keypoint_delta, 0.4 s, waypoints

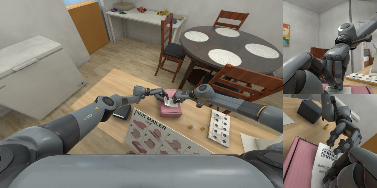R 269 633 375, -6 100 3, -90 -6 43, 0, tips 16 47 122, 24 53 124, 6 51 124, -13 51 121. L 185 614 388, 69 58 -43, -72 55 -42, 6, tips 16 -30 123, 25 -62 125, 6 -44 75, -13 -40 67. Base. Head 0 54. Camera 722, 0 81 58, 100 0 0

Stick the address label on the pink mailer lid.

R500507500500501500500501500t505525486i499483492m500492496r499501500 L492500502497502498503497502t500500501i500500500m500500500r500500500 B500500500 E500500
